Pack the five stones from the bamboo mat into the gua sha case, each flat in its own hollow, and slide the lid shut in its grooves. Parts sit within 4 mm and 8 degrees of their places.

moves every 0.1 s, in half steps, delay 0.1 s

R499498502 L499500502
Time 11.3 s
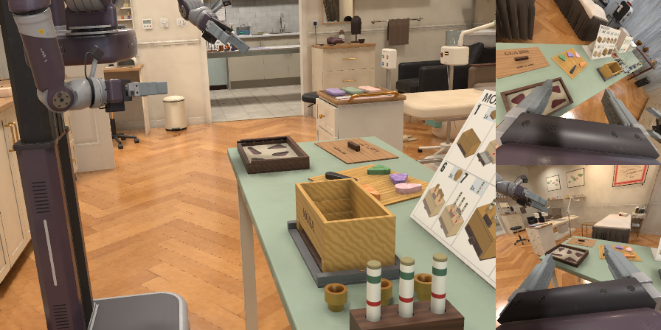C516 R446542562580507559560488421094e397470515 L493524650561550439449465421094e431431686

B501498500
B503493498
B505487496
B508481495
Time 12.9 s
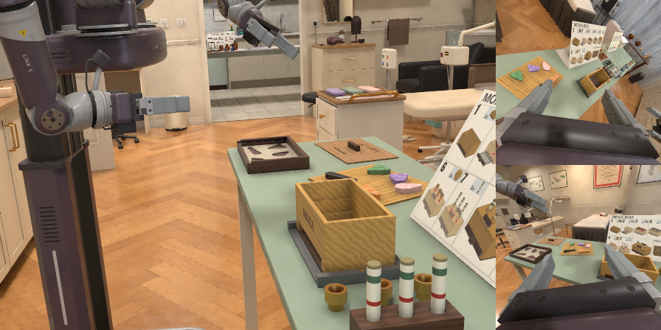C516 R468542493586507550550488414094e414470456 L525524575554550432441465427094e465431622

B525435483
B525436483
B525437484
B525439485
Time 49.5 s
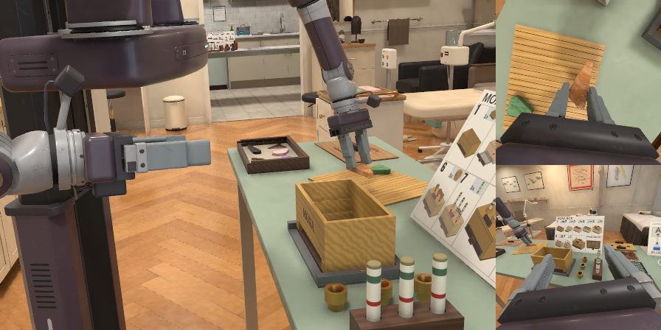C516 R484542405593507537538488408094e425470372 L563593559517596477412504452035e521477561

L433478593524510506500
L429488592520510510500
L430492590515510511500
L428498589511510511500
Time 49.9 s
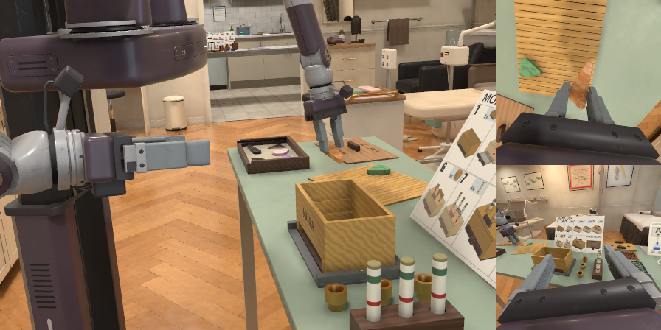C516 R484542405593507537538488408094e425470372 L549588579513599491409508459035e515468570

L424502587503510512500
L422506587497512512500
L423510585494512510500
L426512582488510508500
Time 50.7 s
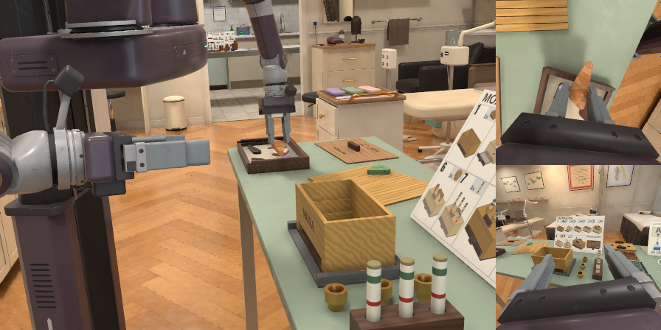C516 R484541405593507537538488408094e425470372 L517592615502598479403497476035e498476597

L446522562488506493500
L458520548493504495500
L474514530499500497500e479524524
L487506514501500498500e491504516
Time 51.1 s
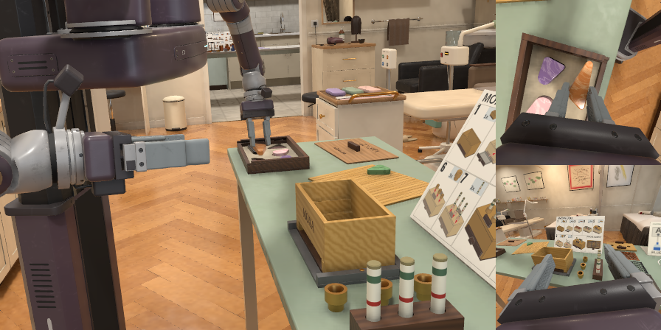C516 R484541405593507537538487408094e425470372 L505597628505594467402499481035e487488606

hold
hold
hold
hold
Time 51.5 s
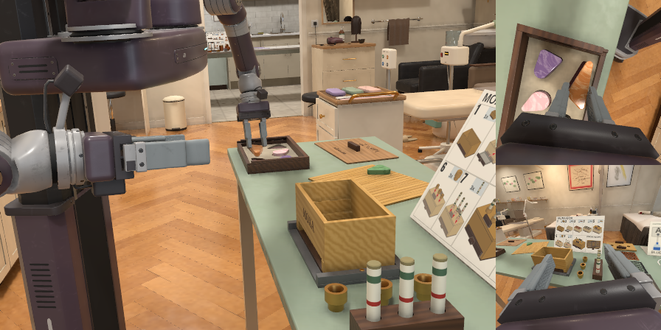C516 R484541405593507537538488408094e425470373 L503598630506594468402500481035e486489608

hold
L503500499
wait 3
L503500503
L506502507500498500500
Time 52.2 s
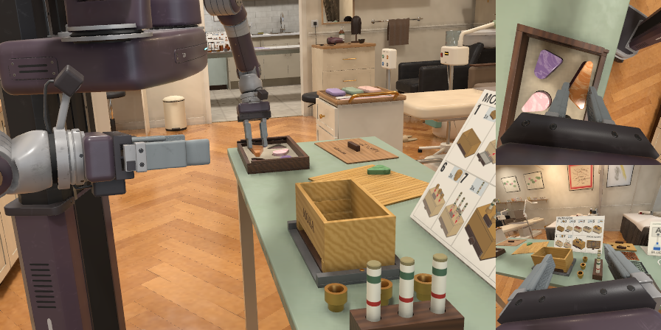C516 R484541405593507537538488408094e425470372 L504598630506594468402500481035e486489608

Re501500498 L507508509e503510508
L506514507
L503520503
L501524503
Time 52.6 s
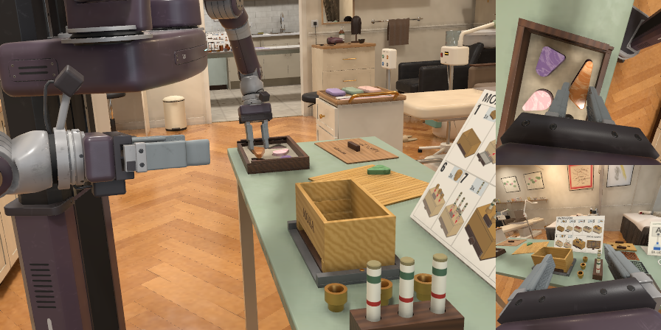C516 R484541405593507537538488408094e425470372 L505600632506594467402500481035e487492609

L500524500
L500518500
L500514500
L500516500
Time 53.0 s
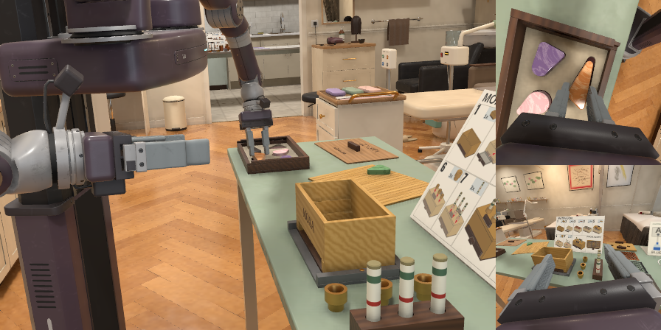C516 R484541405593507537538488408094e425470372 L505605632507594467402500481035e487497609

L500518500
L502518501500500500510
L503516499500500500508
L501512498
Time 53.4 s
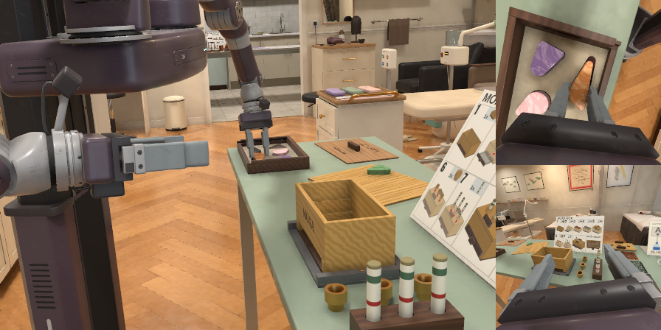C516 R483542404593507537538488408094e425470372 L505606632507594468402501480040e487499609

L500506500502500501500
hold
hold
hold
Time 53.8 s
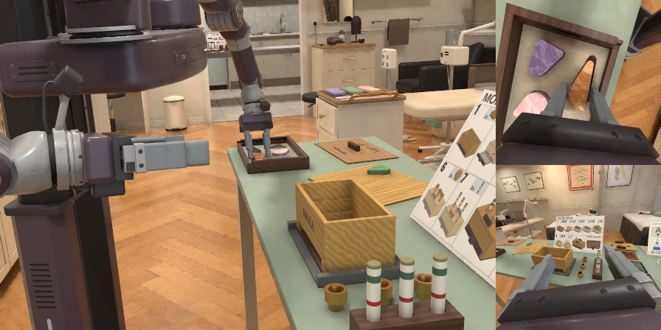C516 R484542405593507537538488408094e425470372 L505607632506595468402500480043e487500609

L502498501
Re501500498 L502492501e502482510
L502488501
hold
L500496500
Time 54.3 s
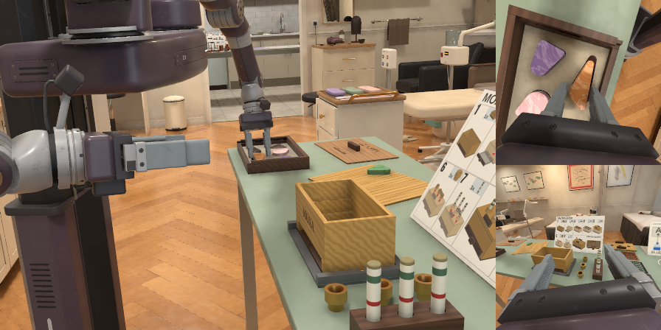C516 R484541405593507537538488408094e425470372 L505606633507595468402500480043e487497610

L500498500
hold
L500498500500500500460
L501500498500500500460
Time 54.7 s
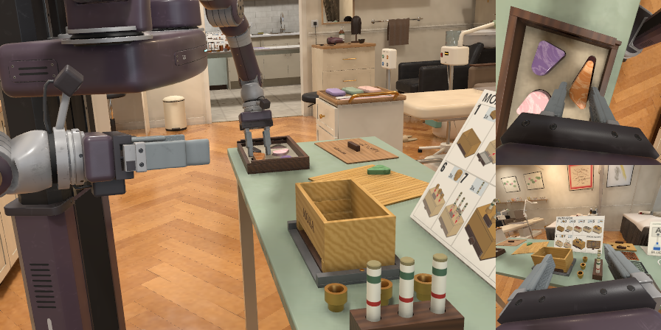C516 R484541405593507537538488408094e425470372 L505605633507595468402500480043e487497610

L501500498500500500490
L501500498500500500490
L501500498500500500490
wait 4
L500494500
L501488498
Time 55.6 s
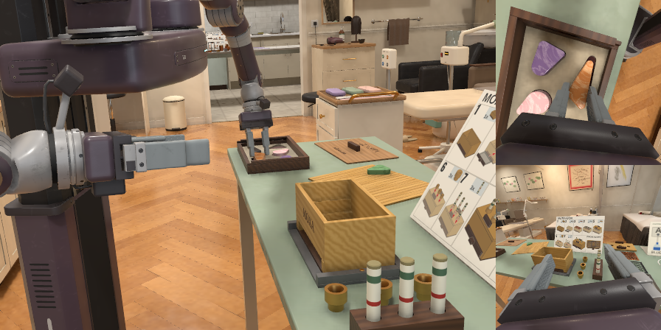C516 R484541405593507537538488408094e425470372 L505605632507594468402500480035e487497610

L499486493
L498488488
L499490487
L498494488
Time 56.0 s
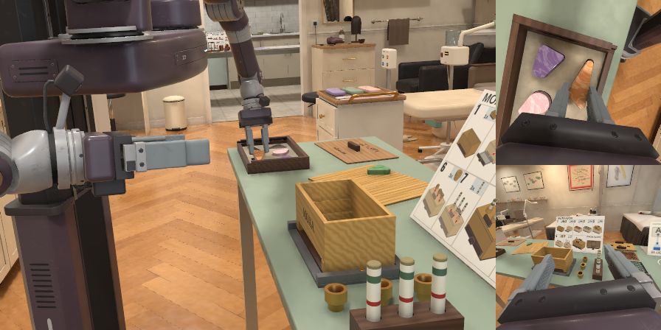C516 R484541405593507537538488408094e425470372 L505603631507595468402500480035e487493610

hold
hold
hold
L498502499494498500500
L498506499490496498500
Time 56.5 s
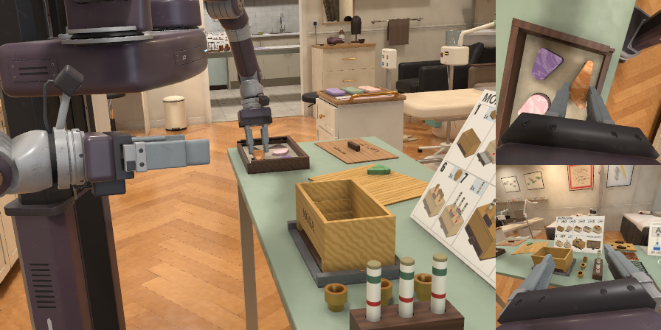C516 R484541405593507537538488408094e425470372 L505602630507595468402500480035e487492610

L497510501492498499500
L498512499
L500510500498498499500
L502508501
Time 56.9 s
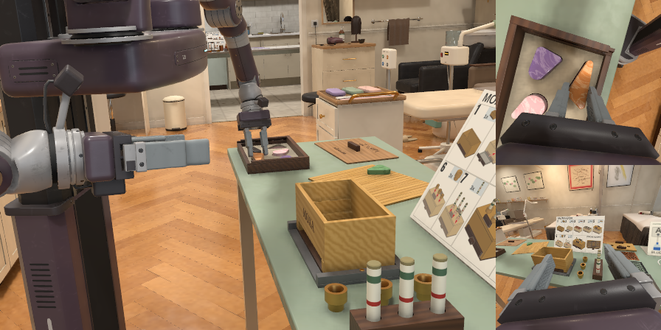C516 R484541405593507537538487408094e425470372 L504605630508592462402500479035e486497610

L501506498500500500500
L500504500500500500510
L500502500500500500508
hold
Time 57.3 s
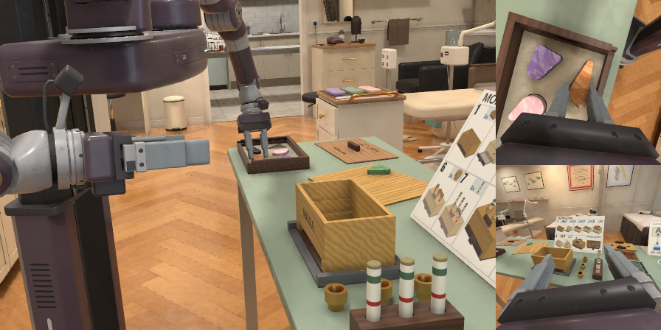C516 R484541405593507537538488408094e425470372 L504606630508592462402500478043e486500610

hold
hold
hold
L500476500e501466507
L503454497502500501500e509440515
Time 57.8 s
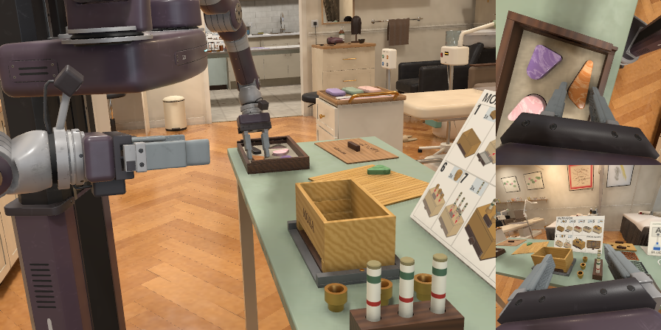C516 R484541405593507537538488408094e425470372 L504606630508592462402500478043e486500610

L523450488506500502500
L546458474511498505532
L567466465521494507500
L580470464532490507500
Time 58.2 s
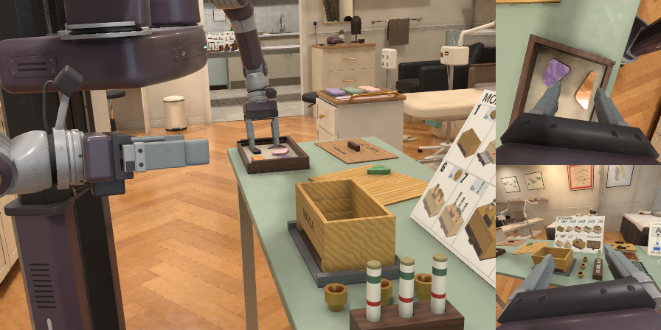C516 R484541405593507537538487408094e425470372 L511596626506595469403499477075e491485611

L587474463534490501500
L588478461532490496500
L588482461526488494500
L590484462523488492500
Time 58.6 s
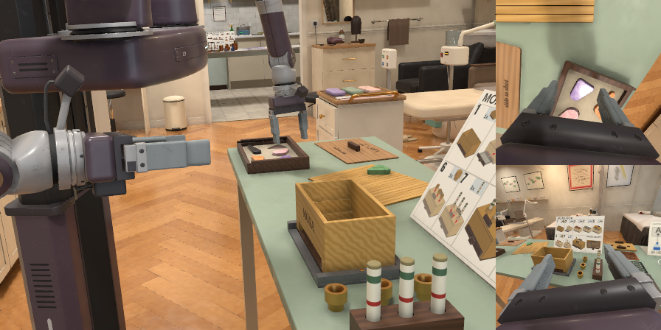C516 R484542405593507537538488408094e425470372 L530591618507600495405505469075e506472599

L592488461520490489500
L591492458514490488500
L588496455507490488500
L588498450505490489500
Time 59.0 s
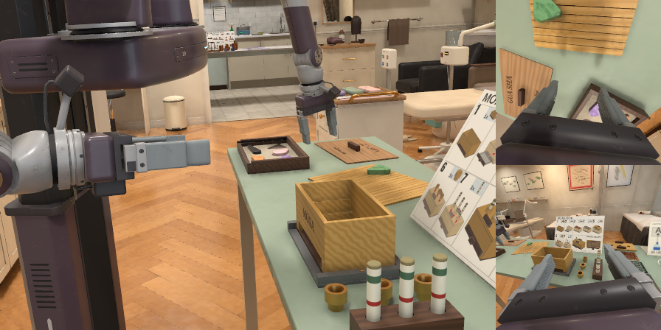C516 R484542405593507537538488408094e425470372 L550589609514599509409516463075e519468587

L586498445502490490500
L582498444498492490500
L573496444497492492500
L563494448496494494500
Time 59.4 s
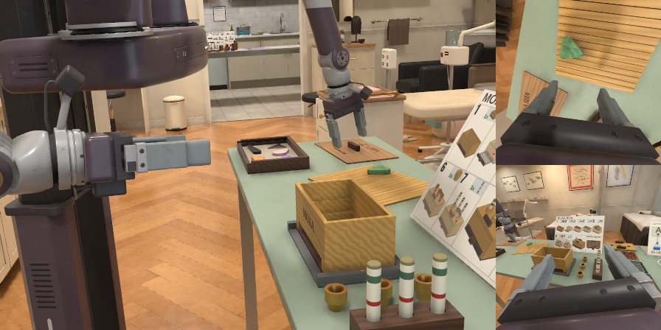C516 R484542405593508537538488408094e425470372 L568589597520597511413523456075e528470577

L547494461
L530496476496500498500
L514498488
hold
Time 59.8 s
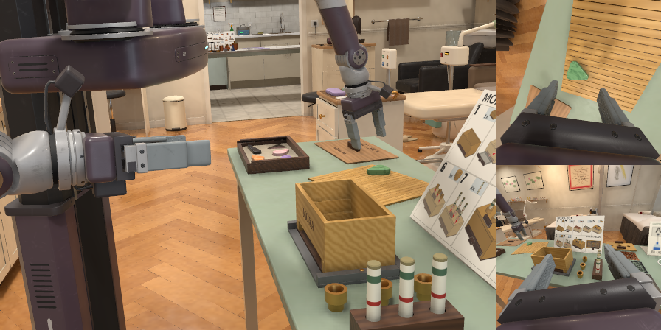C516 R484542405593507537538488408094e425470372 L578588589521597509414523454075e533472570

hold
L499498502
B500501499
B497507494
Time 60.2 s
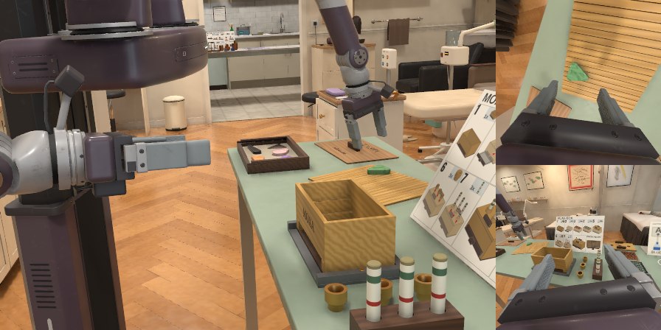C516 R484542405593507537538488408094e425470372 L578588589522597509414523454075e533472570

B491519485
B486531476
B482542468
B479550462
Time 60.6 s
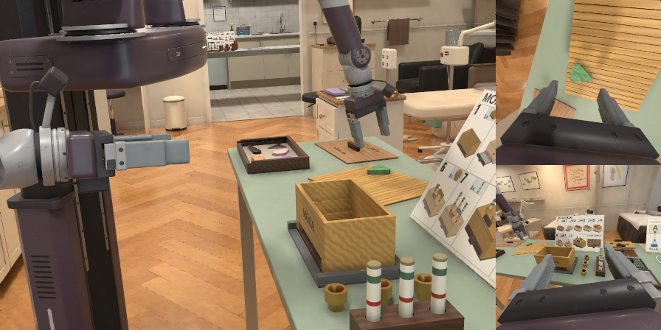C516 R476542412594507532533488406094e417470381 L580588591522597508412524459075e534472574

B477553458
B478553458
B480549462
B482541468
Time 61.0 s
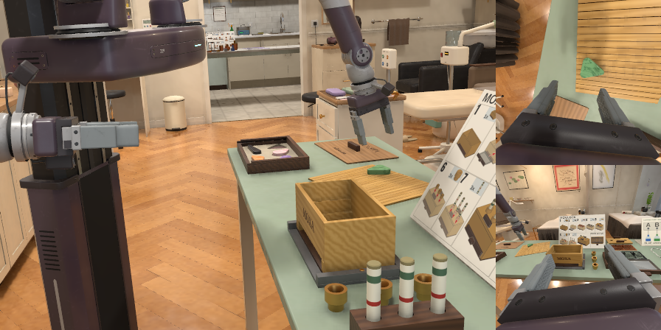C516 R459541435598507520520487403094e397470409 L585588599523597505407524470075e537472586

B486530476
B492518485
hold
hold
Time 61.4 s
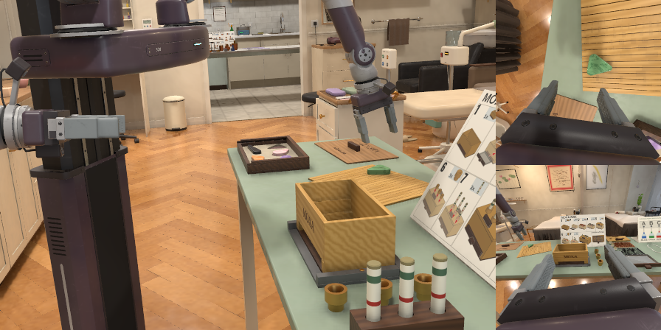C516 R451541446599507513514487402094e387470427 L588588602523597503406523476075e539472593

hold
hold
hold
hold
